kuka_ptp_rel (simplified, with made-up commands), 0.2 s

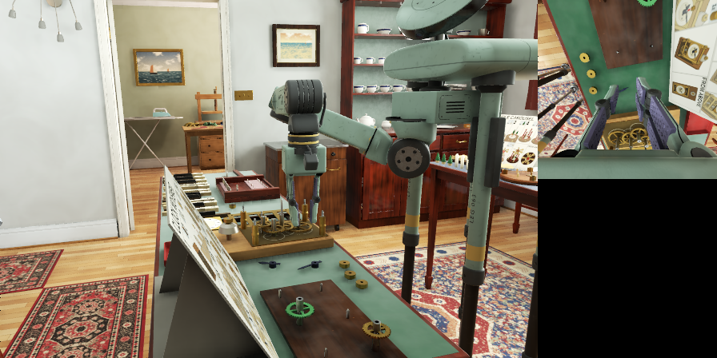R joints 34 111 -77 113 -65 93 0, 601 190 161, 0 0 -100, 99 -14 0, 28. Torso joints 618. Base. Camera 865 943 415, -24 -95 -22, -97 25 -2

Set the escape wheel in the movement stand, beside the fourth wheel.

PTP_REL {A1 -9.61, A2 -0.21, A3 -1.56, A4 -4.45, A5 -1.31, A6 0.54, A7 7.20}
